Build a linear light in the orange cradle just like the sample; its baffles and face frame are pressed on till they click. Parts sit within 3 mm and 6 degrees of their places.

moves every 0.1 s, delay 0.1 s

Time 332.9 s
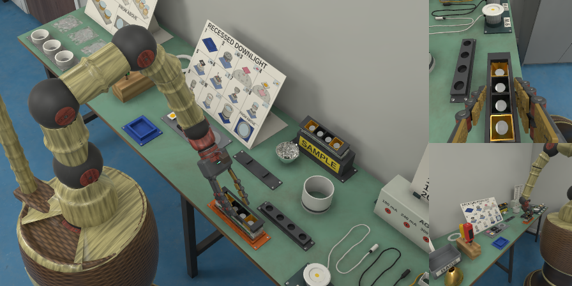C549 R514854499546572448425500433048e448709508

R502502500
R500501499
R497500499
R496500499
R499500501
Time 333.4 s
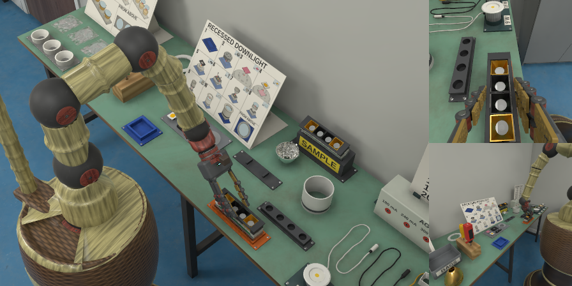C549 R514855499546572448425500433048e449710508

R501500502
R500499500
R499499497
R499499497
R500499500
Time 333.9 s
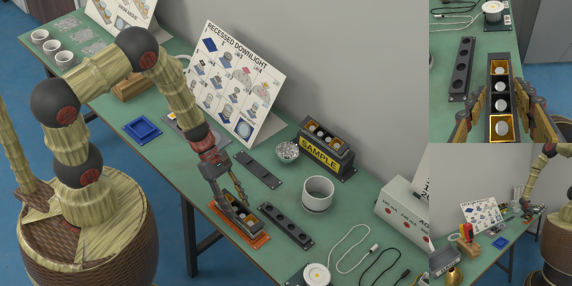C549 R514855499547572448426500433048e449710508

R500500501
hold
R499502499
R499504499
R499506499
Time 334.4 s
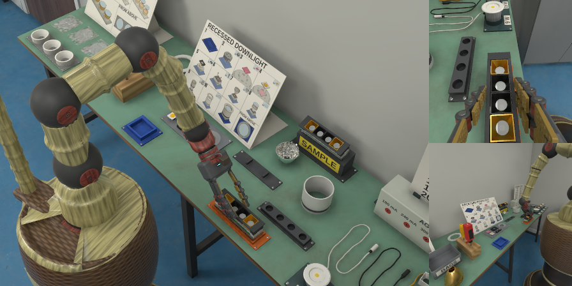C549 R514856499547571448425500433049e449711509

R499509499
R500499499500500500500
R500498499501500501500
R500498499
hold
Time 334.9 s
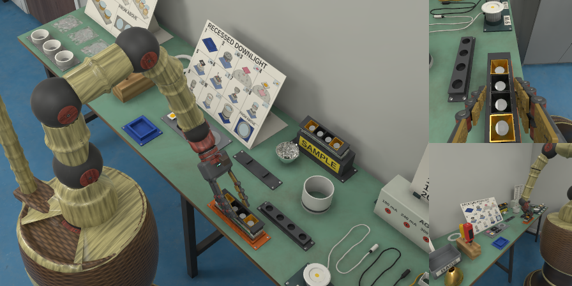C549 R514856499546571447425500434049e449711509

hold
hold
R499502499501500501500
R499506499
R499509499
R499512499
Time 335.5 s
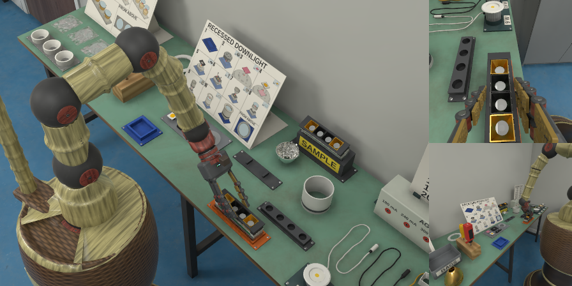C549 R514856499547571448425500433049e449711509

hold
hold
R499507499
R499503499
R499502499
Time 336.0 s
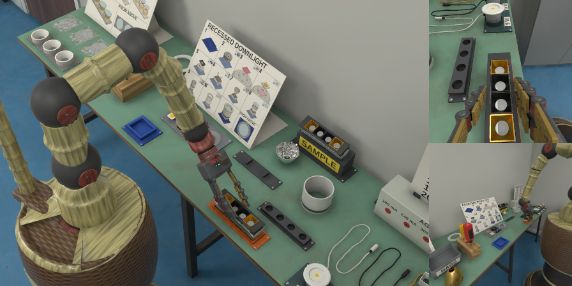C549 R514856499547570447425500433049e450712510

hold
hold
R499498499500500500500
hold
hold
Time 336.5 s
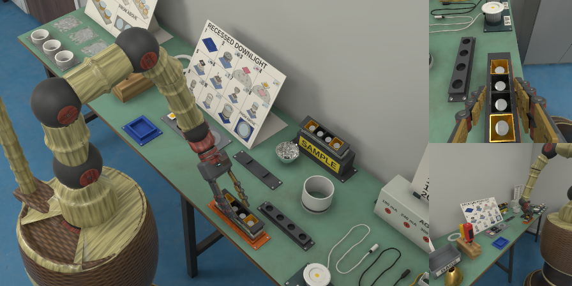C549 R514856499547571447425500433048e449711509

hold
R499498499500500500515
hold
hold
hold
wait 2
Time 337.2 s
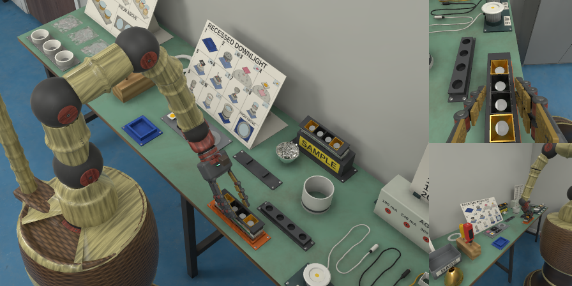C549 R514856499547571447425500433055e449711509

hold
R500499499
R500498499
R499494499501500500500
R498485500501500501500
R497471502
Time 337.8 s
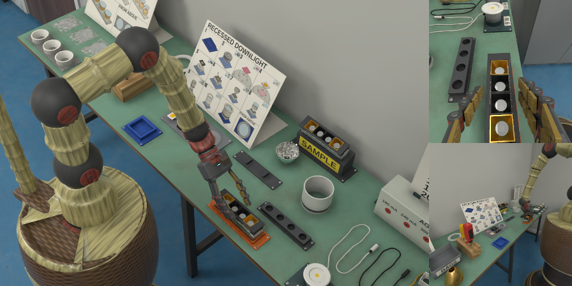C549 R514855499547571447425500433064e449710509

R493459506
R487453514
R481454520
R480461522
R482472519
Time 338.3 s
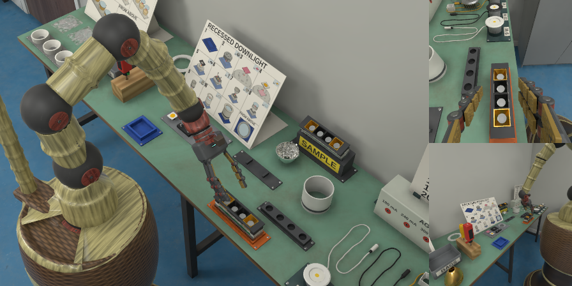C549 R509836504547572448426500433064e438697503

R489487512
R495496505
hold
hold
hold
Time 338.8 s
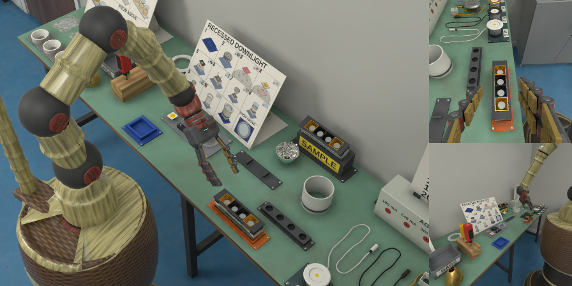C549 R504829510546572448425500433064e433693503

hold
hold
hold
hold
hold
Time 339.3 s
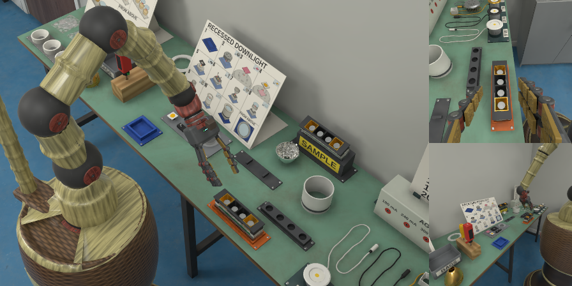C549 R504829510546572448425500433064e433693503

hold
hold
hold
hold
hold
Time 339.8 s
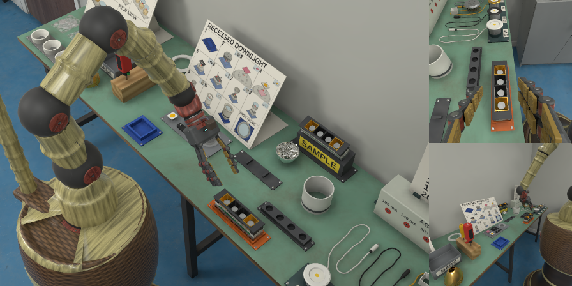C549 R504829510546572448425500433064e433693503

done
